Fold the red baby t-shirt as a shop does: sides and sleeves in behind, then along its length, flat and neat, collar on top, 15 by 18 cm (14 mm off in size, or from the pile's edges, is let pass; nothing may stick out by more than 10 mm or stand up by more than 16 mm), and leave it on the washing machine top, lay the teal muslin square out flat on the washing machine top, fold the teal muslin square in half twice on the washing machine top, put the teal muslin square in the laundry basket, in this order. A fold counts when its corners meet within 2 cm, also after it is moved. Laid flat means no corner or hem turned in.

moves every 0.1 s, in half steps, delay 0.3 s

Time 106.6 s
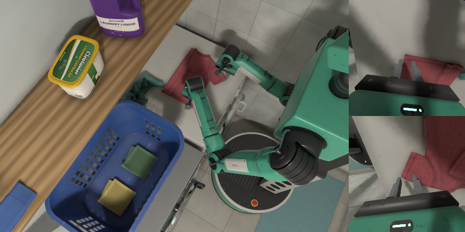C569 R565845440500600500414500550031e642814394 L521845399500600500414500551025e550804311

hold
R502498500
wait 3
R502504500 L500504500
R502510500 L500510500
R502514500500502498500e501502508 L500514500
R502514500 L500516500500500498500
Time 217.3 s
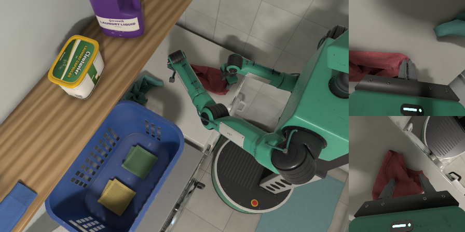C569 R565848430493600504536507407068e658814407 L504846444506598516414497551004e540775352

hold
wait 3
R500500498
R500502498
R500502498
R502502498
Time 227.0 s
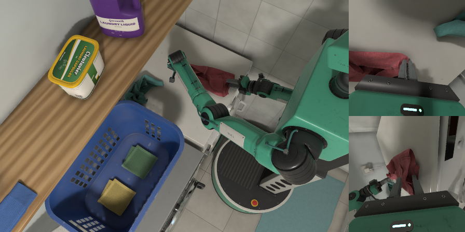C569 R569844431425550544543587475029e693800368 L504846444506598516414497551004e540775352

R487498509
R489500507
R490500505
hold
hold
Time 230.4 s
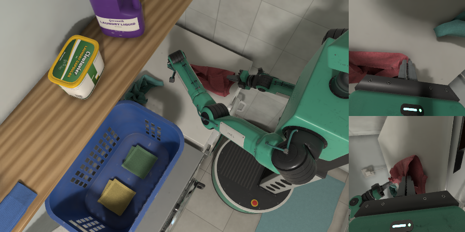C569 R570843439426550544543586474002e695802376 L504846444506598516414497551004e540775352

R509486509
R509486507
R509488507502500502500
R507488507
R505486506
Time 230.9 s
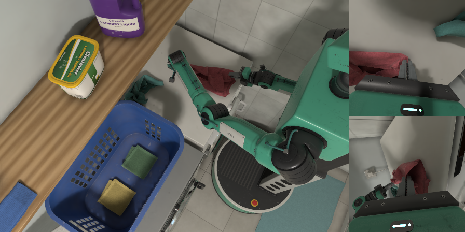C569 R573840441426551544543586474002e698801379 L504846444506598516414497551004e540775352

R506486504
R506488504
R506490502
R506490502
hold
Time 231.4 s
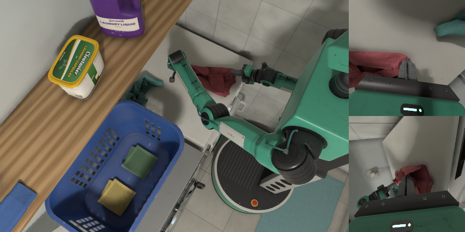C569 R574837443425550544543587475002e700801381 L504846444506598516414497551004e540775352

hold
hold
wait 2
R502496498494504503500
R502494498487508507500
R502492498483512511500
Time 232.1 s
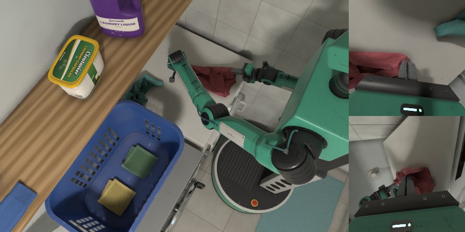C569 R575836444425550544543587475002e701800382 L504846444506598516414497551004e540775352

R502490500483512513500
R504490500481514512500
R504490500477516514500
R504490498475518516500
R502490498475518516500
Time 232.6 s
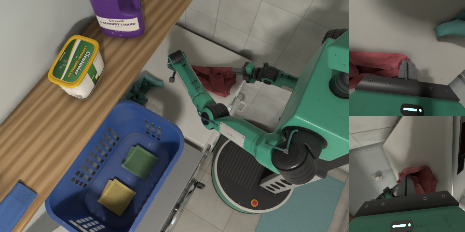C569 R575835445425549544532585458002e700800378 L504846444506598516414497551004e540775352

R502490500475518516500
R502490500474518518500
R502490500474518518500
R504490500477516516500e482500472
R502490498477516516500
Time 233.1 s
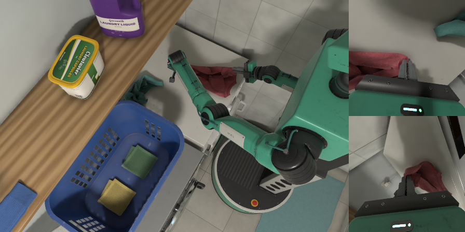C569 R576833445425549545513577438002e696800372 L504846444506598516414497551004e540775352

R502492498477516516500
R502492498479514514500
R502494500481514512500
R502494500483512511500
R502494498485510509500
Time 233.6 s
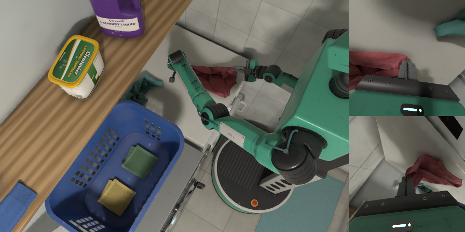C569 R576831446424548545491560421002e693800365 L504846444506598516414497551004e540775352

R502496498492506505500
hold
hold
R500498496
hold
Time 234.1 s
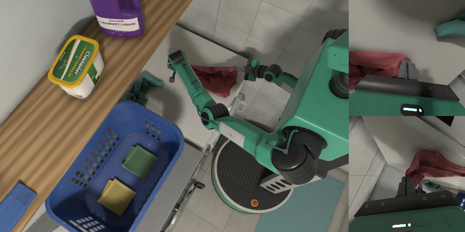C569 R577830446425547545481551416002e690800362 L504846444506598516414497551004e540775352

hold
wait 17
Re518502528
Re536504551
R502498500e541502562
Re537502563
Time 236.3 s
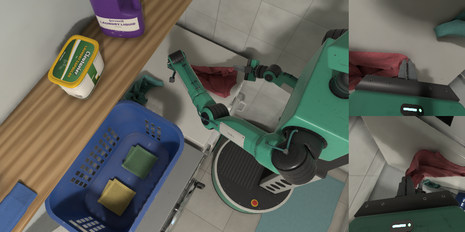C569 R576830446425548545481551416002e692800364 L504846444506598516414497551004e540775352

Re535500565
Re533498567
R498498496e520498550
R495500492e506502525
R493500487e494506501
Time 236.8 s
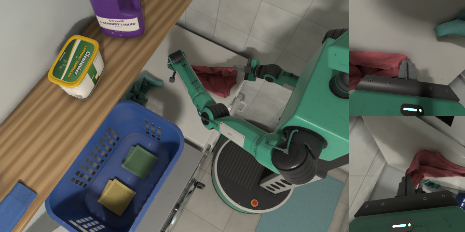C569 R576830446425548545481551416002e702799380 L504846444506598516414497551004e540775352

R491500485502500500500e489506487
R491500485e483506483
R489502485502502500500e482504480
R489504485502502498500
R489506483502502498500
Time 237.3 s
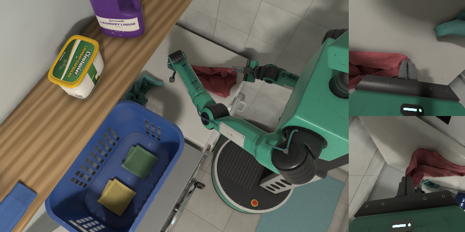C569 R575830444425547546481551416002e701800381 L504846444506598516414497551004e540775352

R488506481502502498500
R488504481
R487506483504502498500
R487506483504500498500
R485508483504500496500
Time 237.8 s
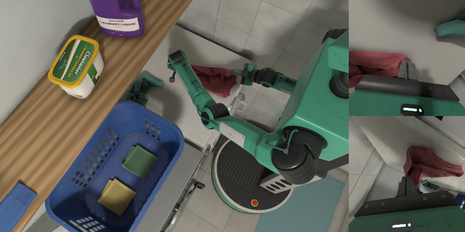C569 R571832440426547548481553417002e697801374 L504846444506598516414497551004e540775352

R487510483504500496500
R487510483504500496500
R487510483506500495500
R487510485506500495500
R487512485504500494500
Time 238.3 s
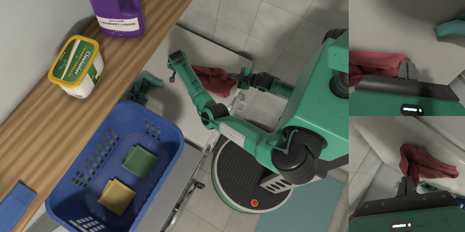C569 R568835436427547550482557420002e691801368 L504846444506598516414497551004e540775352

R489512485504500496500
R491510485506498495500e487504493
R491510487506498495500e492506503
R491510489507498493500e491506507
R491508489507498493500e490504503
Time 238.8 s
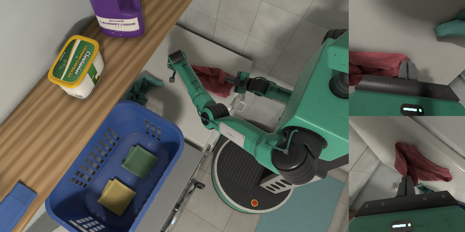C569 R564838433430548552485561422002e686802363 L504846444506598516414497551004e540775352

R493508489506498495500e488504497
R495508492504498494500e490504497
R495508492504498494500e494504505
Re495504508
hold
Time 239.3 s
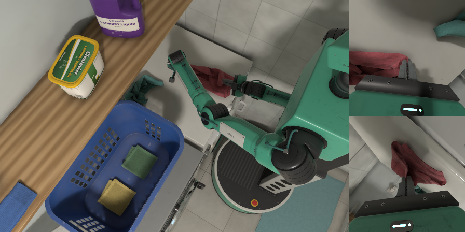C569 R562841430431549553490566426002e684803363 L504846444506598517414497551004e540775352

R500498498502500500500
hold
hold
hold
hold
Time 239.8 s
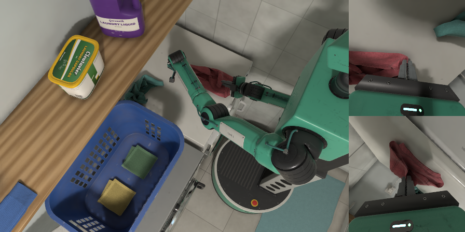C569 R561842430432550554492568427002e684803363 L504846444506598516414497551004e540775352

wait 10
R500500502506496495500
R498500504513494489500
R496500506517494487500
R496502506515494487500
R498502504509496491500
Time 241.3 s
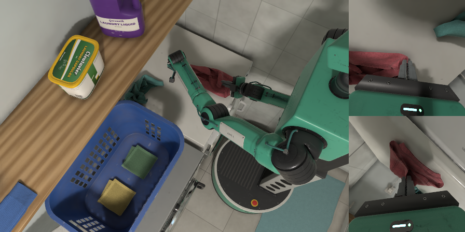C569 R561842430433550554495570429002e683803364 L504846444506598517414497551004e540775352

R500500500504498496500
hold
hold
hold
R500496500502498498512
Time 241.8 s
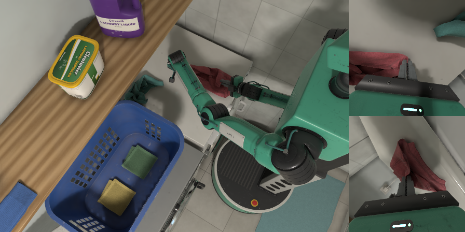C569 R560842431434550557503577436002e682804365 L504846444506598516414497551004e540775352

R498496500504496496500
R496496500504496494500
R494498498504496494500
R492498497504496494500
R492498495504496494500
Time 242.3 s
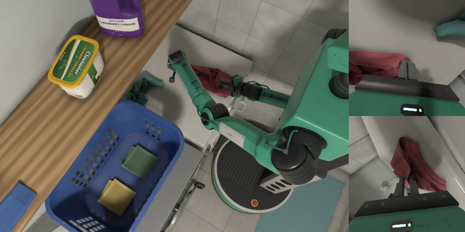C569 R559842431435550556506578437014e682805367 L504846444506598516414497551004e540775352

R491498493504496494500
R489500491504496494500
R487500491505494492500
R487500491505494492500
R489500491504494494500
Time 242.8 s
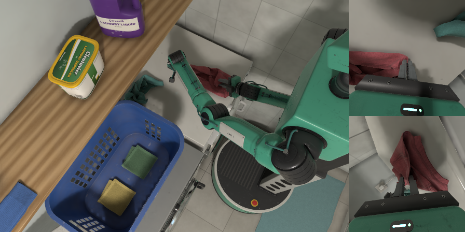C569 R557842430435552556512580441014e681806369 L504846444506598516414497551004e540775352

R489500491504496494500
R489500491507496493500
R489500491507494493500
R491498491504494494500
R493498493504494494500
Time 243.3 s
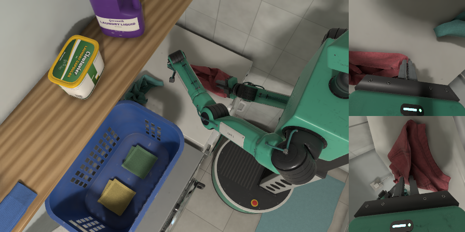C569 R553843429436553555520581445014e678807371 L504846444506598516414497551004e540775352

R493500493504496494500
R493500493504496494500
R493498493504496496500
R495498494504496496500
hold
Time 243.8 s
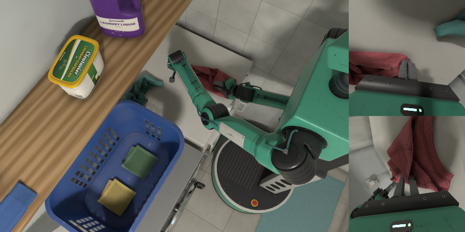C569 R551843427436554555527582450014e676808373 L504846444506598516414497551004e540775352

hold
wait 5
R504500502
R507502507502498498500
R509502509502496498500
R509500509504494498500
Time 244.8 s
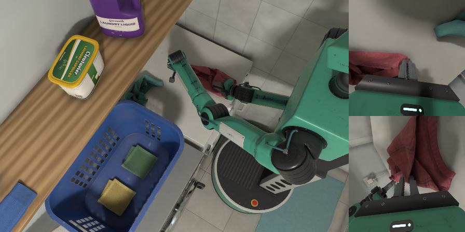C569 R550843426436555555529583452014e676809374 L504846444506598516414497551004e540775352

R511500509504494498500
R513500507504494496500
R512498505504494496500
R512498501504494496500
R514498495502494498500
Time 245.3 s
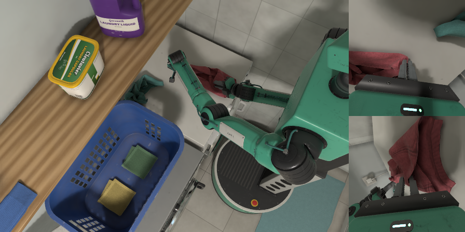C569 R553844429435554553534583456014e680809379 L504846444506598516414497551004e540775352

R517496491502496498503
R519494490502496498500
R517494489502494498500
R515492491502494498500
R515492493500496498500
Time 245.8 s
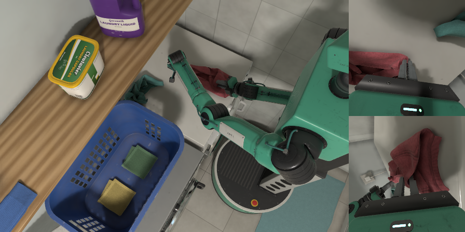C569 R556843429434554552537584459017e684808382 L504846444506598516414497551004e540775352

R515490493500496496500
R510488495500496496503
R508486495500496496500
R508486497500496496500
R508486497500496496500
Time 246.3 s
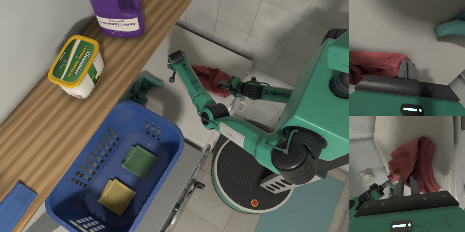C569 R560842427433556549541583462019e689807385 L504846444506598516414497551004e540775352

R506484497
R504486496500498498500
R504488498500498498500
R502492498500498498500
hold
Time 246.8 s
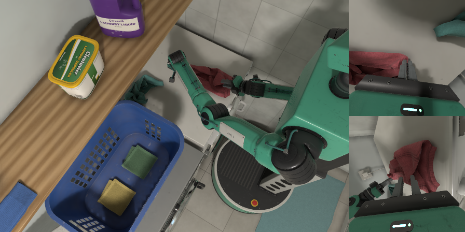C569 R561838427433558547545581463020e691806388 L504846444506598516414497551004e540775352

R500498498
hold
R500494500498500500506
R498478502494504498500
R494462503490506495504
R492454503487506493500
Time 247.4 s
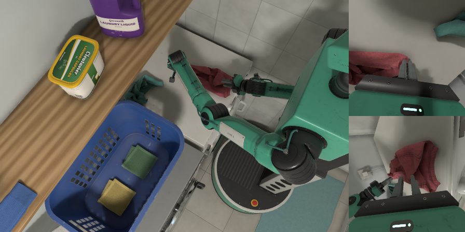C569 R562837427434559546546581463020e691806390 L504846444506598516414497551004e540775352

R492456503487506493500
R496472502492504495500
R500488500
hold
R502498498500500500500
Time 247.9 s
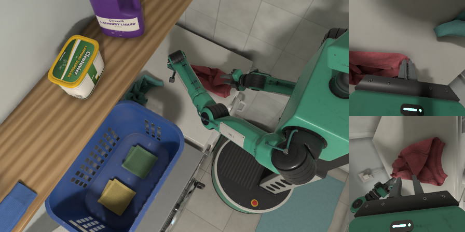C569 R560828428439566543548575454030e685809392 L504846444506598516414497551004e540775352

hold
hold
R498500502
R493504511500500496500
R488510525503502490500e465512511
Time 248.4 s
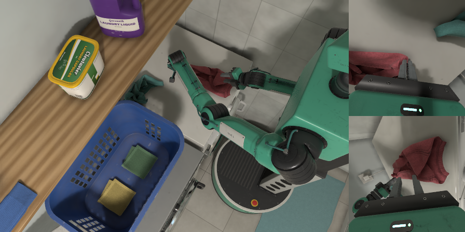C569 R560827428439567543548574453030e684809392 L504846444506598516414497551004e540775352

R479516538503504486500e447516512
R472520550501504482500e430518516
R467520561500504478500e416518523
R462518565498504474500e404516526
R458514567494504473500e391512529
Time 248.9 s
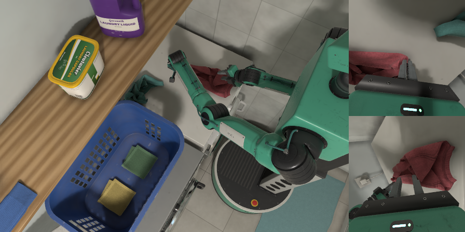C569 R556831437446572545554570453030e675812395 L504846444506598516414497551004e540775352

R454508566490504473500e383506532
R451500558486500473500e379500534
R450492550484498473500e377492534
R451484540482496476500e381484532
R450474528478492480500e387476531
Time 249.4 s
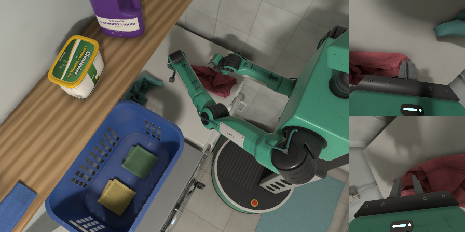C569 R542835455468587539570549447030e647815403 L504846444506598516414497551004e540775352

R452468518477490482500e393470529
R455466508477490486500e405468526
R462468503479490488500e420468523
R468470499483490493500e434470519
R476474496488490495500e451476514
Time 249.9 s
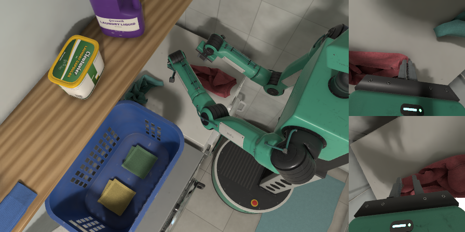C569 R529828461482597518581525446030e619809410 L504846444506598516414497551004e540775352

R484480495492494497500e467484509
R494488496496498498500e481490506
Re492494503
hold
hold
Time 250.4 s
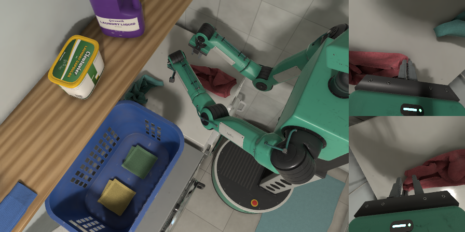C569 R525824461485599509585517449030e608804413 L504846444506598516414497551004e540775352

R496508498498500500497
R492518497496500500493
R490524497494498500500
R490528497494498498494
R490532495492500497500
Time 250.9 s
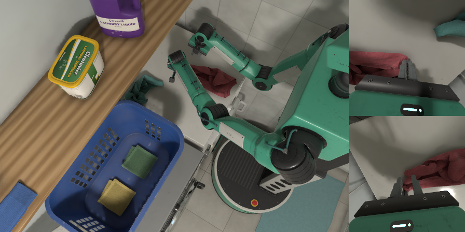C569 R524826461486599507585516449023e608803413 L504846444506598516414497551004e540775352

R491536493492500497495
R493538493492500497500
R493538493492500497500
R495538492494500498500
R497536492496500496500
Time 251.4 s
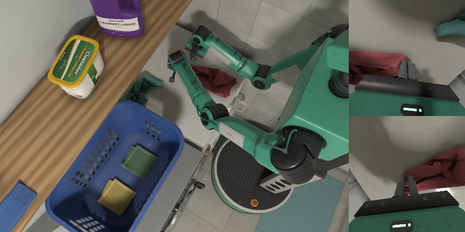C569 R521836460488599500585510449012e606802414 L504846444506598516414497551004e540775352

R497534492498500496500
R497532494498500496500
R499528494
R500522494498500498500
hold
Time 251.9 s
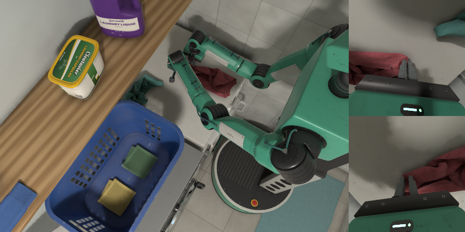C569 R519845459492600496586505449012e605801415 L504846444506598516414497551004e540775352

R500502498
hold
hold
hold
R502500498
hold
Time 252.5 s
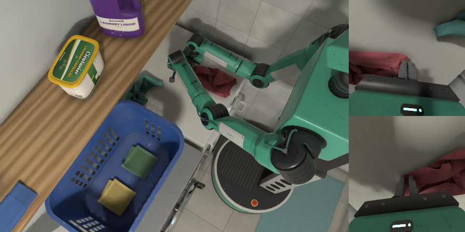C569 R519849458493600496586504449012e604801415 L504846444506598516414497551004e540775352

hold
R500500496
hold
R500500498
R502500498
R502502498
hold
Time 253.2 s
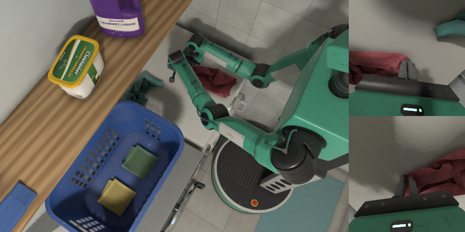C569 R519849458493600496586504449012e604801415 L504846444506598516414497551004e540775352

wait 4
R500500500
R498502506
R497500510
R495500512
R495500512
R495500512
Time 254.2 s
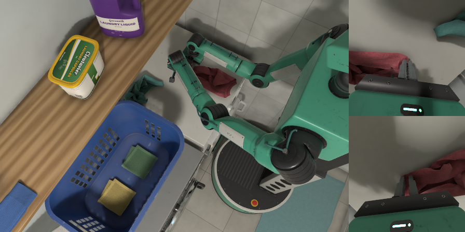C569 R518849459493600495586504449012e604800416 L504846444506598517414497551004e540775352

R495500514
R495500514
R497502512
R497500512
R495500514
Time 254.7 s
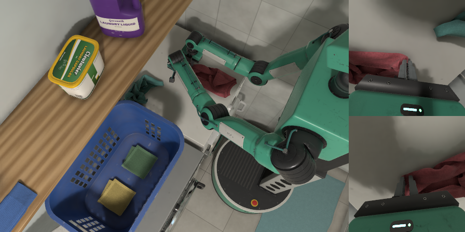C569 R517849463493600495586504449012e602799419 L504846444506598517414497551004e540775352

R495500514
R495500512
R497500512
R495500512
R495500512
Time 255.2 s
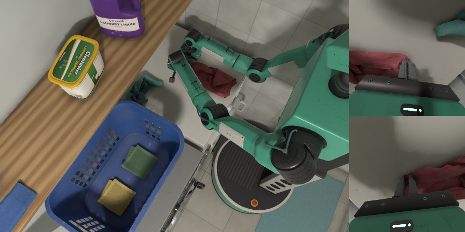C569 R515850466493600495586503449012e600797421 L504846444506598517414497551004e540775352

R495498512
R497500512
R497500512
R495500512
R495500508
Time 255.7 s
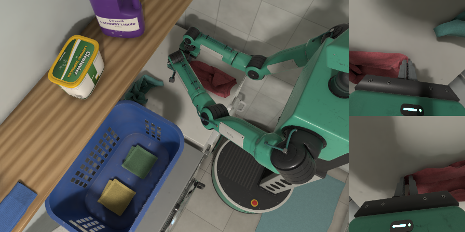C569 R514850469493600495586504449012e598795424 L504846444506598516414497551004e540775352

hold
hold
hold
R502500498
hold
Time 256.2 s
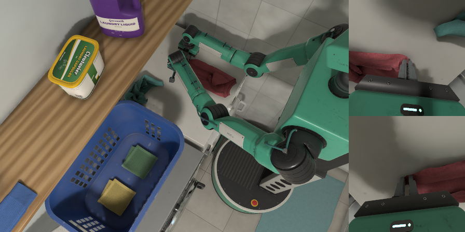C569 R513850472493600495586504449012e597794426 L504846444506598517414497551004e540775352

R498500500
R494500501
R494500503
R492500503
R492500501
R494500501
R494500501
R492500501
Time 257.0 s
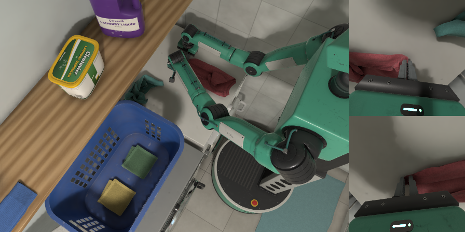C569 R511850473493600495586503449012e595792427 L504846444506598517414497551004e540775352

hold
hold
hold
hold
R502484498
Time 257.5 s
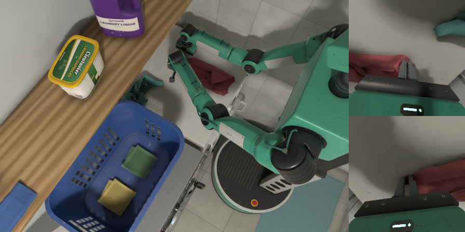C569 R509850474493600496586504449012e594790428 L504846444506598517414497551004e540775352

R500468496
R500456496502500502500
R505452492504500504504
R513446487505500506500
R522444480507500507503
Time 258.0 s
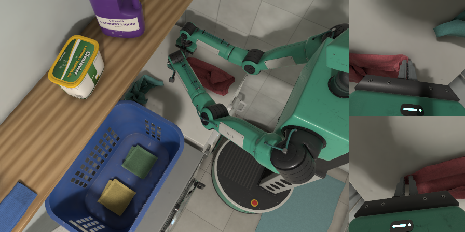C569 R510844474492600496586505449013e594791428 L504846444506598516414497551004e540775352

R530444474509500507500
R537448469511500509503
R541454467511500509500
R543462465511500511503e541532461
R541468467511500511500
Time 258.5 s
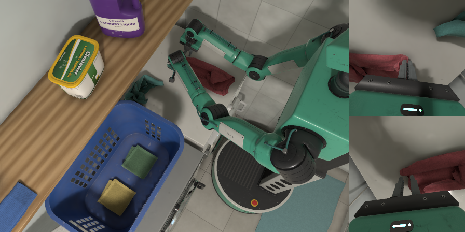C569 R516831469486599503585514449022e602798421 L504846444506598516414497551004e540775352

R543474465511500511503
R541478465509500511500
R541482467509500511500
R539488469509500509500
R532492475507500507500
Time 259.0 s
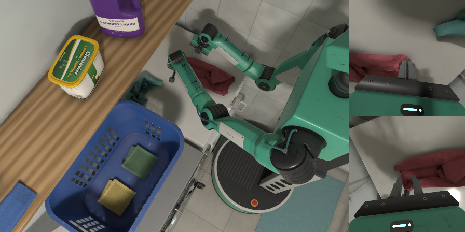C569 R527823461475596513583528451028e616807411 L504846444506598516414497551004e540775352

R519496484
R507498493500500500503
R500498498500500500500
hold
hold
